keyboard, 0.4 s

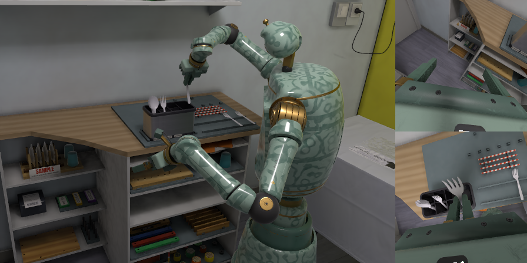R -7 528 1647, -25 86 46, 88 0 47, 8. L -123 689 1207, -64 57 51, 62 -1 78, 110. Base. Camera 782, 3 42 91, 100 -7 0

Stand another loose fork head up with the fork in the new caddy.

R> a66 r4 s46 i12 j7 x2
